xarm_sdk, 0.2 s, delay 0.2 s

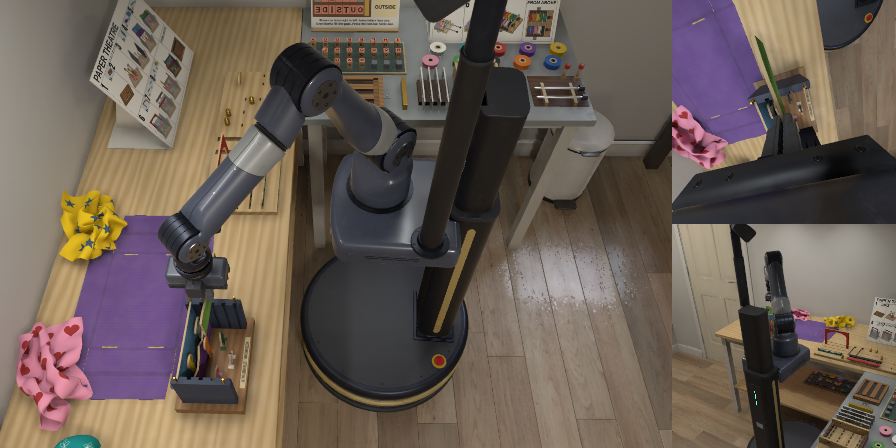R 406 357 229, 1 -1 -100, -100 -5 -1, 3. Base. Camera 104 876 1293, 4 -56 -83, -100 -7 0
arm.set_servo_cartesian([406.0, 357.1, 229.3, -179.3, -0.6, -87.2])
arm.set_gripper_position(24)
base.move(0.0, 0.0, 0.0)

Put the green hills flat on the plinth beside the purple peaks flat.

arm.set_servo_cartesian([406.2, 434.1, 215.2, -179.0, -0.2, -87.2])
arm.set_gripper_position(0)
base.move(0.1, -0.2, 0.0)
